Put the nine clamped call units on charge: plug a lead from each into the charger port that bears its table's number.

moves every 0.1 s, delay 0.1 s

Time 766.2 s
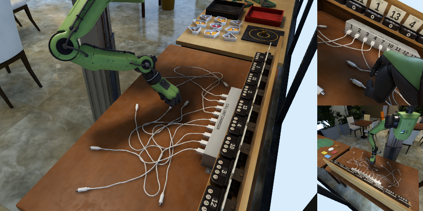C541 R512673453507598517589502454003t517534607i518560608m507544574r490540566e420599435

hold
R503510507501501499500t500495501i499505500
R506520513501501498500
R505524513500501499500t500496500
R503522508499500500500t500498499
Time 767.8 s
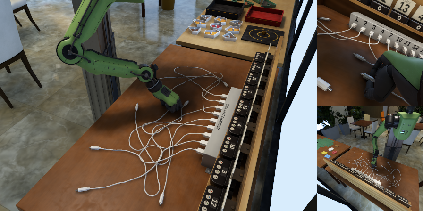C541 R514686457509598517588501453004t517533607i518561608m507544574r490540566e419611451

Ri500495500
Rt500501498i500497498
Rt501508495i502491494m500500498r500500498
Rt502515491i503486490m500500497r500500497
Rt502517491i503485490m500500497
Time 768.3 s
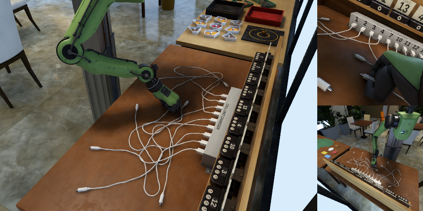C541 R514686457509598517588501453001t517534606i519556607m507544574r490540566e419611451

Rt502517491i503484490m500500497r500500497
Rt503517491m500500497r500500497
Ri503483490m500500497
Rt503517490m500500497r500500497
hold
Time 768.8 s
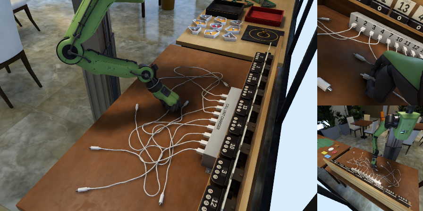C541 R514686457509598517588501453000t517536605i519555607m507544569r490540561e419611451

Rm500500497r500501497
hold
Rm500500497r500501498
hold
R500499500
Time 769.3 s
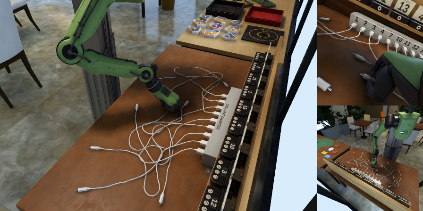C541 R514686457509598517588501453000t517535605i519555608m507544564r490542557e419611451

R500492500m500501499r500501499
R501483499499499500500
R502474493498499501500
R505469485496500502500
R508471473493504505500
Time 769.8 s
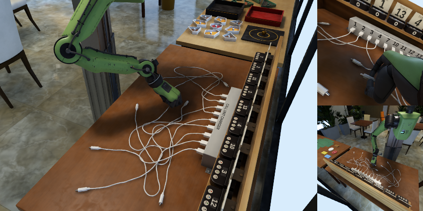C541 R514678455508598516589500454000t517535605i519555608m507545563r490543556e419607446

R509476463491509507500
R510481460490513507500
R509485462490515506500
R508487465491516504500
R507487466492517503500
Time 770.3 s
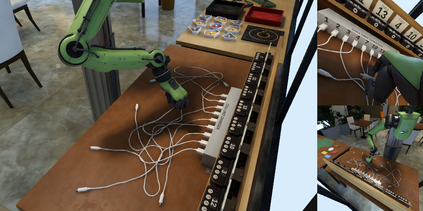C541 R518667436498600500578502437000t517535605i519555608m507545563r490543556e430599429

R506488468493517501500
R506489470494517501500
R506490471494518500500
R505489473495518499500
R505489474495518498500
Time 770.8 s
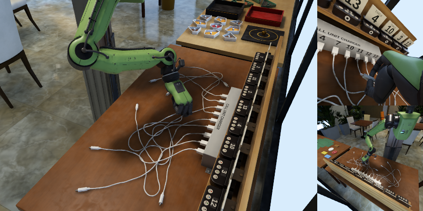C541 R521662420495599490555495416000t518535605i519555608m507545563r490543556e438600424

R505490474495518498500
R505491475496518497500
R504491476496517497500
R504491477496517497500
R504492478496518496500
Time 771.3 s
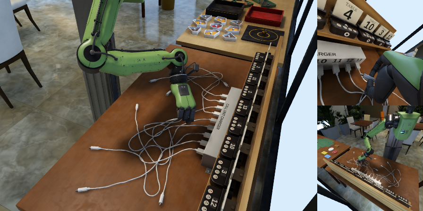C541 R523657407495599485525486404000t518535605i519555608m507545563r490543556e446602423

R504492478497518496500
R505492478497517496500
R505492479497517495500i504483488r500501500
R505493479497518494500
R506494479497518494500
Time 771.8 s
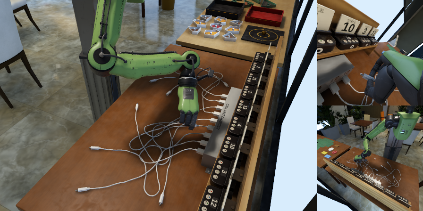C541 R526654396498598480492480402000t518535605i519555608m507545563r490543556e454604423

R507494479498517494500
R509495480498516493500
R511497480499516492500
R515502482500514491500
R518506484501511491500
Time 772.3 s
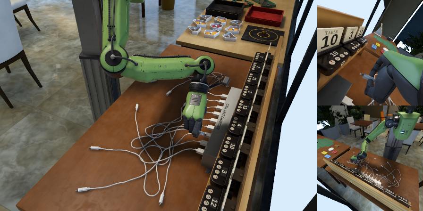C541 R531652385504597478460481410000t518535605i519555608m507545563r490543556e464606424

R519508487502506493500
R517507491503502496500
R510504495
hold
hold
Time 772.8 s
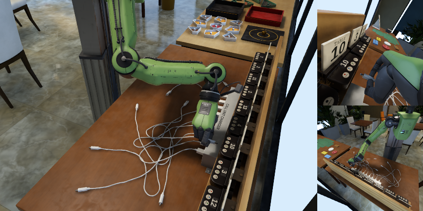C541 R539655380511598481452488413000t518535605i519555608m507545563r490543556e473608426

hold
hold
hold
R500500501
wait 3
R504500499501499500500
R507500497501498500500
